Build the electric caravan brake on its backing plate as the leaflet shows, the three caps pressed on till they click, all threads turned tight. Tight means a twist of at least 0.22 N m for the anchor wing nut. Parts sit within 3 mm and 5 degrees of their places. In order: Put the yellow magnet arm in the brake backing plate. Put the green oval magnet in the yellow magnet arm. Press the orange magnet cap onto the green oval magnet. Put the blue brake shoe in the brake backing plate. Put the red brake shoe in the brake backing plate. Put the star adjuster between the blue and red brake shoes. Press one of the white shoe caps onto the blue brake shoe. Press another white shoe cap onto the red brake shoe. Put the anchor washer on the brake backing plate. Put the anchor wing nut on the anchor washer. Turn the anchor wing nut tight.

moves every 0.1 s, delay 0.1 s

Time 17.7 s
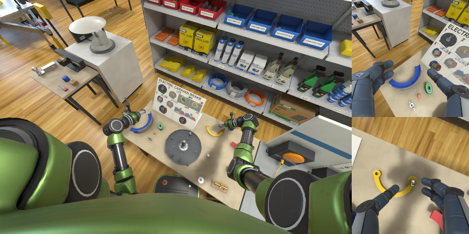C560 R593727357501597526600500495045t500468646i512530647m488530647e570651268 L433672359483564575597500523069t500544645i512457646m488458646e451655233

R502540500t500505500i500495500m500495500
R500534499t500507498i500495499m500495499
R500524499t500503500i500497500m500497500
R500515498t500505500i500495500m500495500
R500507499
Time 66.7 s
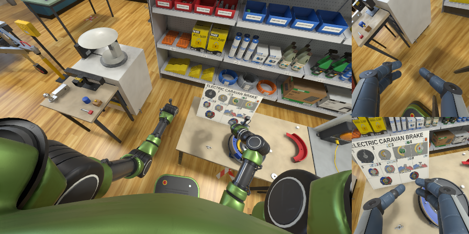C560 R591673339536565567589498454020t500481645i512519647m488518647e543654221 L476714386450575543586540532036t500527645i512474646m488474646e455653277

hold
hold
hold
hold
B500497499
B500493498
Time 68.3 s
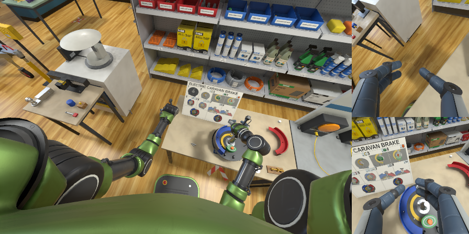C560 R591672339535564568589499454020t500481645i512519647m488518647e543654221 L477715386450575543586540531036t500527645i512474646m488474646e456653278

B500444484
B499441484
B499438483
B499435482
B499433481
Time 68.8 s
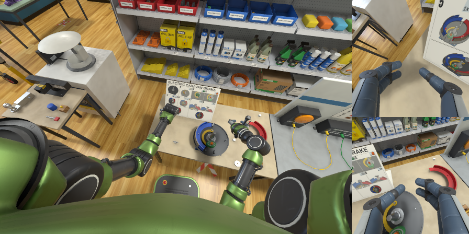C560 R591672339535564568589499454020t500481645i512519647m488518647e543654221 L477715386450575543586540531036t500527645i512474646m488474646e456653278

B499431481
B499430481
B499429480
B499429480
B499428480
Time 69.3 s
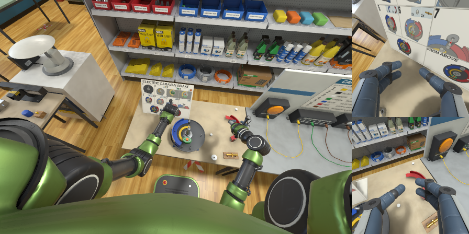C560 R591672339535564568589500454020t500481645i512519647m488518647e543654221 L477715386450575543586540531036t500527645i512474646m488474646e455653278

B499428480
B499428480
L500499499 B499430481
B499431481
B499432481
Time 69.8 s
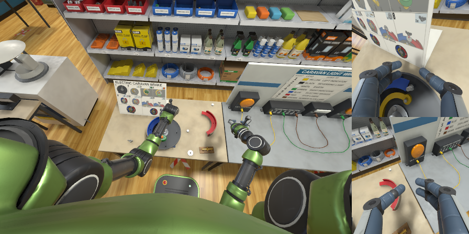C560 R591672339535564568589500454020t500481645i512519647m488518647e542654221 L476714386449575543586540531036t500527645i512474646m488474646e455653278

B499434481
B499437482
B499439483
B500442484
B500445485
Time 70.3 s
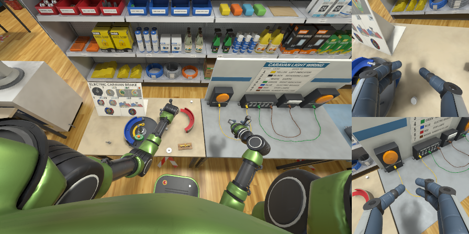C560 R591672339535564568589500454020t500481645i512519647m488518647e542654221 L476714386449575543586540531036t500527645i512474646m488474646e455653278

B500449486
B499452487
B499457488
L498499499 B500461489
B500465490
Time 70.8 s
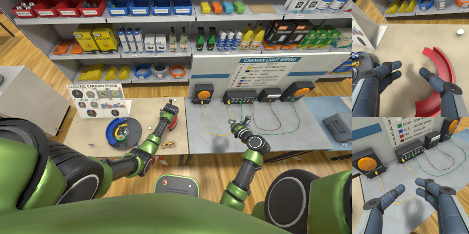C560 R590672339535564568589500454020t500481645i512519647m488518647e542654221 L476714386449575543586540531036t500527645i512474646m488474646e455653278

B500470492
B500475493
B500480494
B500485496
B500490498
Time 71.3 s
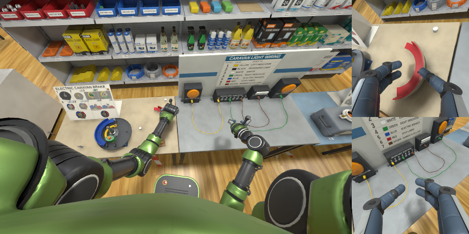C560 R590672339535564568589500454020t500481645i512519647m488518647e542654221 L476714386449575543586540531036t500527645i512474646m488474646e454653278

hold
hold
hold
hold
hold
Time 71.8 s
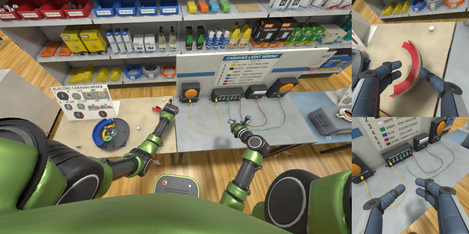C560 R591672339535564568589500454020t500481645i512519647m488518647e543654221 L476714386450575543586540531036t500527645i512474646m488474646e455653278

hold
L500505498
L499511498
L497519498
L496524498
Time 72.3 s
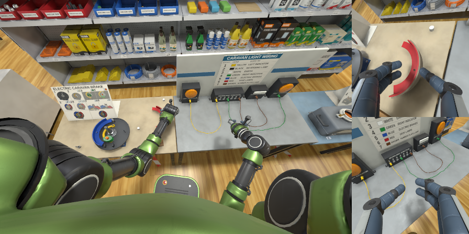C560 R591672339535564568589500454020t500481645i512519647m488518647e542654221 L476716386449575543586540531036t500527645i512474646m488474646e455653278

L496523498
L498519498501501500500
L499511498
hold
hold
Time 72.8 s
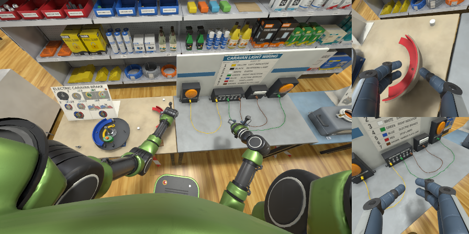C560 R591672339535564568589500454020t500481645i512519647m488518647e543654221 L476724385450575543586540531036t500527645i512474646m488474646e456652279

hold
hold
L499507499
L499515499t500496500i500504500m500504500
L499525499t500495500
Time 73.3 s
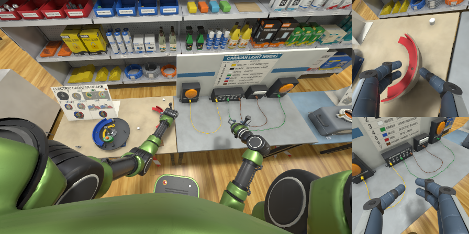C560 R591672339535564568589500454020t500481645i512519647m488518647e543654221 L476725385450575544586540531036t500527645i512474646m488474646e456652279

L499530499499500500500t500495500i500504500m500504500
L499529499t500497499
L500523499t500491497i500507498m500507498
L500514499t500495500i500504500m500504500
Li500504501m500504501
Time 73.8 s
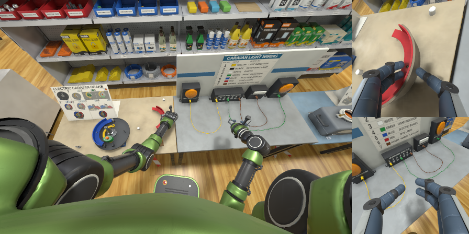C560 R591672339535564568589500454020t500481645i512519647m488518647e543654221 L475736385449575543586540531020t500518644i512481646m488481646e457651283

L500502499t500499501i500502501m500502501
Lt500497501i500504501m500504501
Lt500496500i500505500m500505500
Lt500496500i500505500m500505500
Lt500495500i500506500m500506500
